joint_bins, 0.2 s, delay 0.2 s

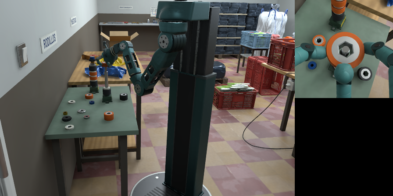R joints 95 29 120 24 -84 123, 46 -551 250, -24 -65 -72, -78 57 -26, 50, tips 0 -36 144, 36 20 155, 19 -11 99. Torso joints 599. Base. Camera 1015 725 636, -68 -64 -36, -69 73 2

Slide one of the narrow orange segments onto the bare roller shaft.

128 123 125 129 136 125 60 128 128 128 128 128 128 128 128 128 128 128 128 128
